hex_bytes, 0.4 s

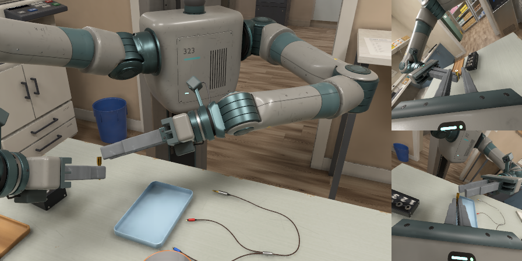R -192 396 540, 47 52 71, 88 -29 -37, 5. L -166 367 568, -96 26 -12, 5 54 84, 29. Camera 510, 0 49 87, 100 0 0

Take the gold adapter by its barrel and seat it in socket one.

7FC7FE7FE800800800FFF8027FE8B57F98077FAC50
